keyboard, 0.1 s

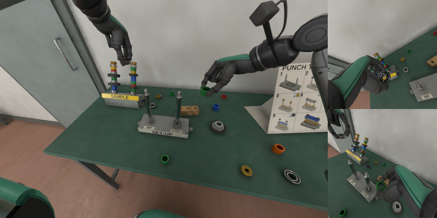R 134 200 312, -50 86 -7, -14 0 99, 15, tips 14 26 124, 16 67 126, 6 45 63, -10 43 56, -22 42 51. L -146 130 420, 0 100 0, -5 0 -100, 34, tips 15 -21 124, 24 -69 126, 6 -70 125, -10 -43 56, -22 -42 51. Base. Head 13 33. Camera 445, -3 67 74, 100 4 0

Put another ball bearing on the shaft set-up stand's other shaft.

R> a13 r1 w9 q1 x15 L> x15
